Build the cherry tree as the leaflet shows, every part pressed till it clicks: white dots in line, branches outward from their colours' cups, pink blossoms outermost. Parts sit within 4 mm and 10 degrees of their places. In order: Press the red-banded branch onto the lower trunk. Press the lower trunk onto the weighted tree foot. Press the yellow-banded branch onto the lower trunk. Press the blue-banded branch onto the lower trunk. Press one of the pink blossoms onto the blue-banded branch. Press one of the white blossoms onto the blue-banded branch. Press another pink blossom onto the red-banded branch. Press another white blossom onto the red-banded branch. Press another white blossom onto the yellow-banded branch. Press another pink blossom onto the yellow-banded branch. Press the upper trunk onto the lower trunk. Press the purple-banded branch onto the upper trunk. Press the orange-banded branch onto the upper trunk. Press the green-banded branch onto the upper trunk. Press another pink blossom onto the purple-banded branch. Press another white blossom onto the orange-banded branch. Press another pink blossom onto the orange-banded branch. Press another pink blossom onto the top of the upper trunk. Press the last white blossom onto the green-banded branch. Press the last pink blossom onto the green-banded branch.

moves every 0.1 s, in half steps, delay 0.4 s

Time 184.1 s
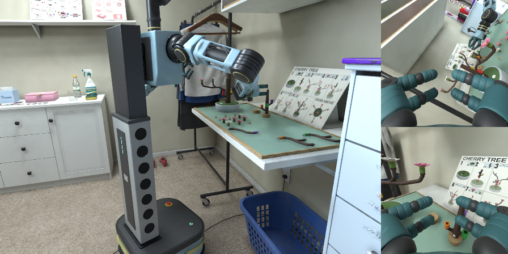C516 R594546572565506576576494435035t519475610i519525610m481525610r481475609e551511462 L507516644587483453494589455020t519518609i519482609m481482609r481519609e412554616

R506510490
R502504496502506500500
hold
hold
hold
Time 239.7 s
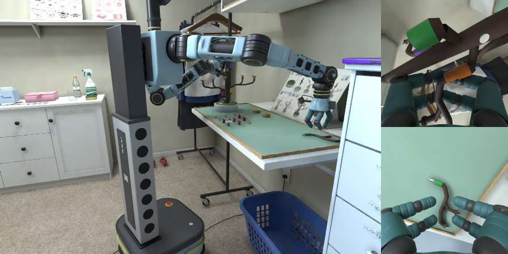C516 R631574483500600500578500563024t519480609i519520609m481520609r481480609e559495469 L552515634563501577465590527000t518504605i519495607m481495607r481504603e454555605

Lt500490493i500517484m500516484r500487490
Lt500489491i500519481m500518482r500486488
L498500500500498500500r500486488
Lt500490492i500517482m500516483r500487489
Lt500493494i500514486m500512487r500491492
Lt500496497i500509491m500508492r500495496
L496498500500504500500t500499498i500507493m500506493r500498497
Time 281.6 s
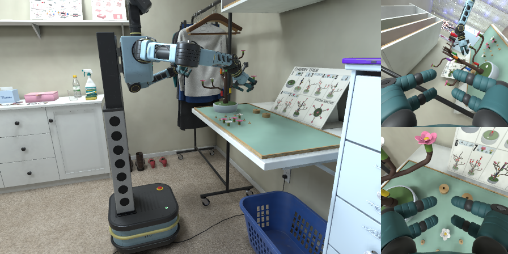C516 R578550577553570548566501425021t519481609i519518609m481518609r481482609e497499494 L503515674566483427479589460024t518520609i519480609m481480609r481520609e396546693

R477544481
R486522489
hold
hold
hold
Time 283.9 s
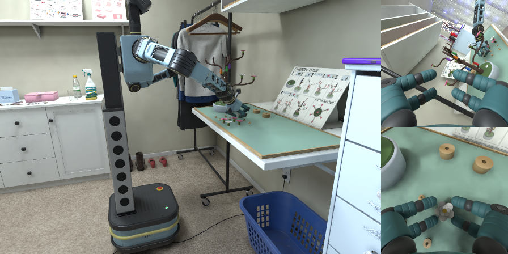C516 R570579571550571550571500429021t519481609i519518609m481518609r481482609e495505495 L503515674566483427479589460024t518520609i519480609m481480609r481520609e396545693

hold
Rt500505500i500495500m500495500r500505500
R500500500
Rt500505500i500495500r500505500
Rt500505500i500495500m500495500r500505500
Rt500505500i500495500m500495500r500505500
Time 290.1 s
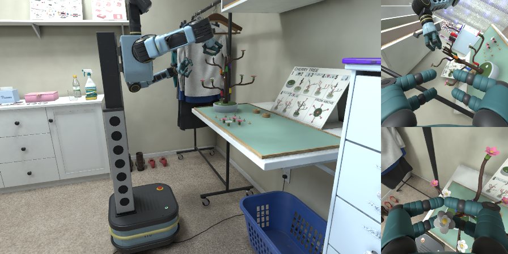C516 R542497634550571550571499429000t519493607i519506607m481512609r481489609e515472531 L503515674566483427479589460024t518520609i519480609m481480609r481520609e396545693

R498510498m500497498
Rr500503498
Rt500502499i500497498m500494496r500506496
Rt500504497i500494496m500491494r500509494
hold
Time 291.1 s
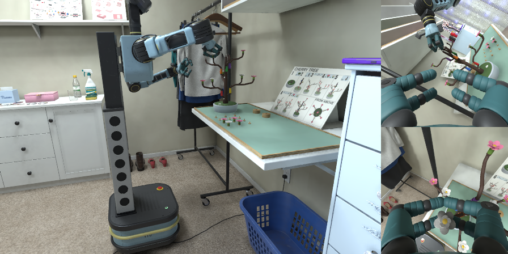C516 R542500634550571549570499429000t519493607i519505607m481512609r481489609e515473531 L503515674566483427479589460024t518520609i519480609m481480609r481520609e396545693

R477500473i500507501m500504499r500496500
R471500469502500502500m500502500
R477504475r500499500
R487510485
R494516494
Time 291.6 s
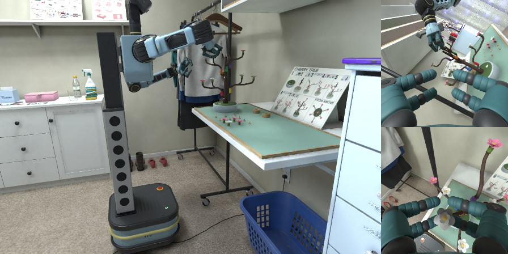C516 R540500632550571549570499429014t519485609i519515609m481515609r481485609e515473529 L503515674566483427479589460024t518520609i519480609m481480609r481520609e396545693

R496520498
R498520498
R498520498
R500510498
R500496496i500499502
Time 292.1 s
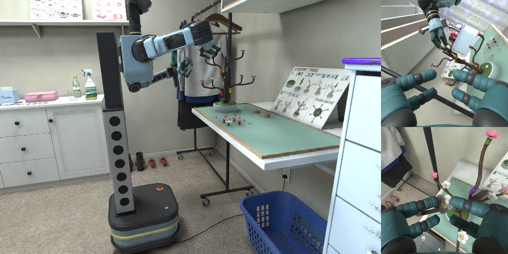C516 R538502629550570550570500429016t519484609i519516608m481516609r481484609e514474526 L503515674566483427479589460024t518520609i519480609m481480609r481520609e396545693

R506488502e500490510
R515488513t500500501e501488518
R521492523
R523496525
R517494519i500500499
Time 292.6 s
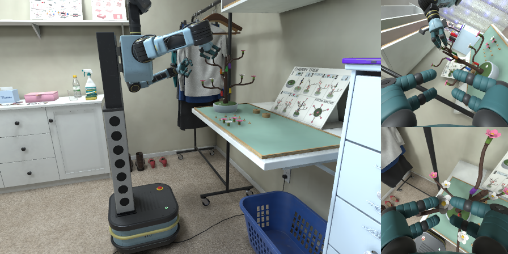C516 R538502629550571550570501429016t519484609i519516609m481516609r481484609e514474526 L503516674566483427479589460024t518520609i519480609m481480609r481520609e396545693

R510488508
R502486500
hold
R498492498
hold
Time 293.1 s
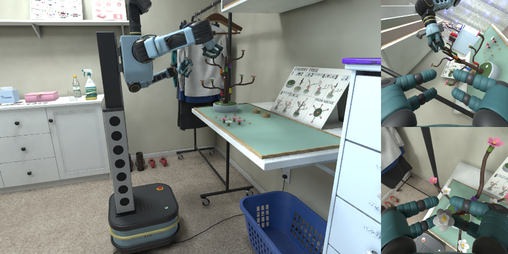C516 R542500633549571550570501429015t519484609i519515609m481516609r481484609e515473530 L503515674566483427479589460024t518520609i519480609m481480609r481520609e396545693

Rm500499499
hold
Rr500502498
hold
R496500496t500497499i500503500m500501498r500499497
R496508496m500502498
R494512494r500499497
R492510492t500499500r500499498
R485506485m500501500r500499500
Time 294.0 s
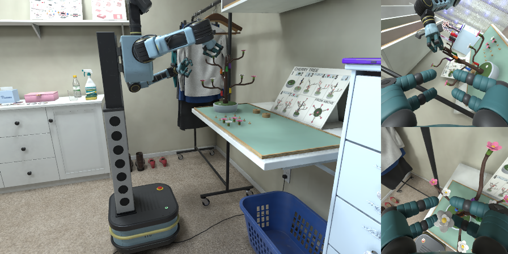C516 R542500633550571550570501429018t519483609i519516609m481517609r481482610e515473530 L503515674566483427479589460024t518520609i519480609m481480609r481520609e396545693

R477502477m500500501r500499501
R473488469
R476466463500498500500r500500501
R482456445500490502500
R494466412498476504500e466508408
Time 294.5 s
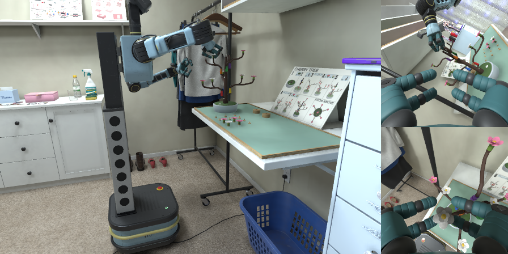C516 R540501632550571550570501429021t519481609i519518609m481519608r481481608e515474528 L503515674566483427479589460024t518520609i519480609m481480609r481520609e396545693

R503488382498466506500
R508508366498460506500
R510522364500460506500
R514532368498458504500
R517544375498458504500
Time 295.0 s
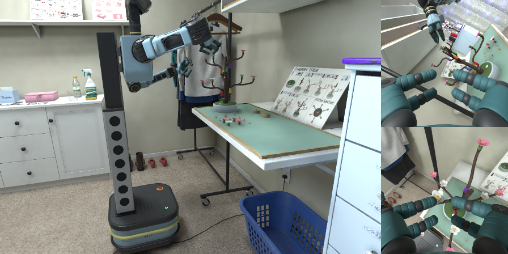C516 R538495615541572556580501439021t519481609i519518609m481519609r481481609e509475513 L503515674566483427479589460024t518520609i519480609m481480609r481520609e396545693

R521554379498458504500
R525564383500458504500
R527572389500458502500
R531580395500460502500
R532588401500460502500
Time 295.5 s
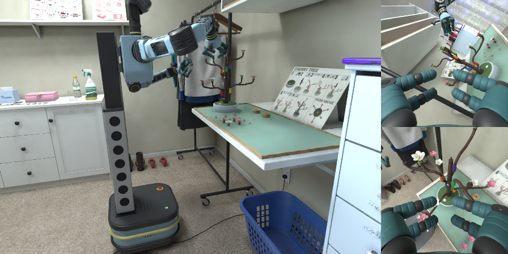C516 R541504587520573565594503467021t519481609i519518609m481519609r481481609e493486491 L503515674566483427479589460024t518520609i519480609m481480609r481520609e396545693

R536592409500460500500
R536598415500460500500
R535602421500462498500
R535606427500464498500e533518521
R535608431502464498500e545520532
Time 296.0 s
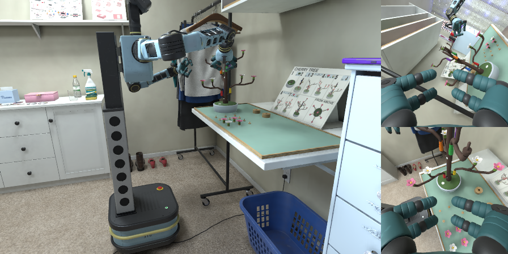C516 R548522566499572569600505497021t519481609i519518609m481519609r481481609e485490485 L503515674566483427479589460024t518520609i519480609m481480609r481520609e396545693

R533610433500464498500
R531612435500464496500
R529614437500466496500
R527612443500466494500
R524604449500470496500
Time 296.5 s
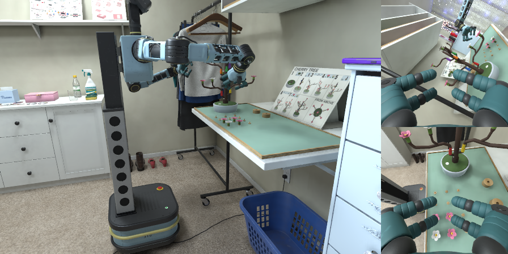C516 R555543551481571568597504522021t519481609i519518609m481519609r481481609e493495490 L503515673566483427479589460024t518520609i519480609m481480609r481520609e396545693

R518586459498474496500
R511564472498482496500
R503540484498488496500
hold
hold
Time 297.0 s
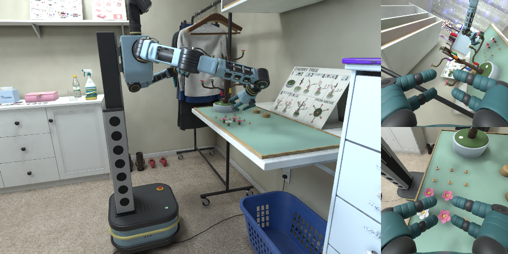C516 R561567538467570563589500546021t519481609i519518609m481519609r481481609e505505505 L503515673566483427479589460024t518520609i519480609m481480609r481520609e396545693

hold
R500498500
hold
hold
hold
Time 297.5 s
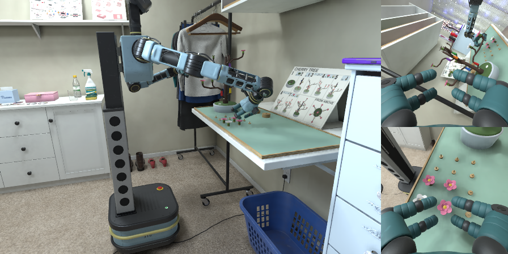C516 R561571537465570562587499549021t519481609i519518609m481519609r481481609e508508511 L503515673566483427479589460024t518520609i519480609m481480609r481520609e396545693

R494510506
R492522510
R491532512500500502500
R494536510
R491532512
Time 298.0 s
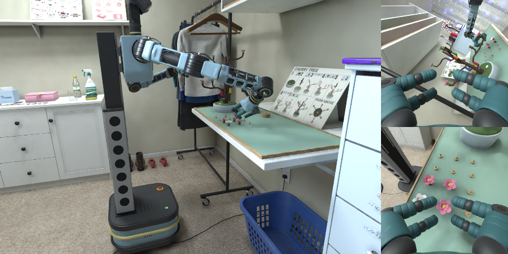C516 R561571537465571562587499549021t519481609i519518609m481519609r481481609e508508512 L503515674566483427479589460024t518520609i519480609m481480609r481520609e396545693

R489526516
R485514521
R483506523
R487500519
hold
